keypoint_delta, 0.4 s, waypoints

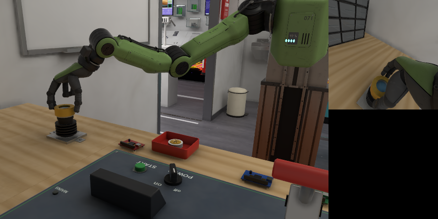R -293 237 776, -8 97 -23, -95 0 31, 67, tips 15 6 124, 24 87 125, 7 88 126, -10 41 61. Camera 1185, 1 30 96, 100 -2 0

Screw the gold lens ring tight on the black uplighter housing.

R492481489524506549508507519t500500500i500500500m500501500r500499504
